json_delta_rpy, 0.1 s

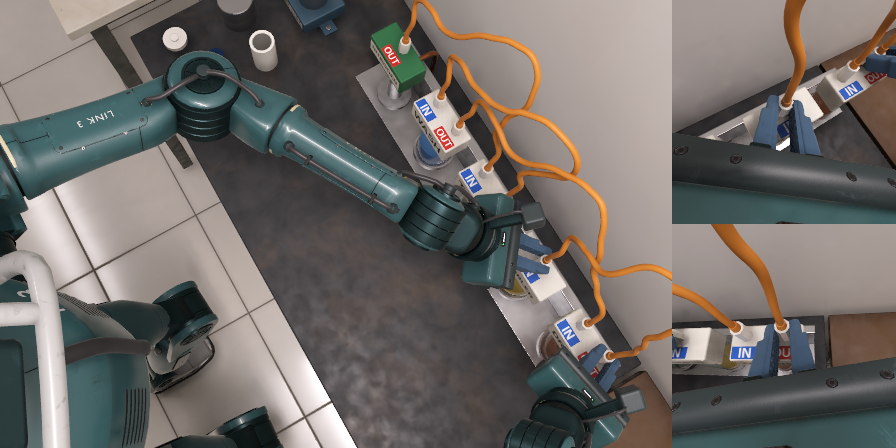R 634 -281 185, 76 14 -64, 18 -98 0, 13. L 635 -130 187, 60 -48 -64, -65 -76 -3, 13. Base. Camera 320 -148 1140, 11 20 -97, 87 -50 0

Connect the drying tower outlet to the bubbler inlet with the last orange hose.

{"right": {"position": {"x": -0.6, "y": 0.4, "z": 0.1}, "rotation": {"roll": 0.1, "pitch": -0.2, "yaw": 0.1}, "grip": 0.00}, "left": {"grip": 0.00}}
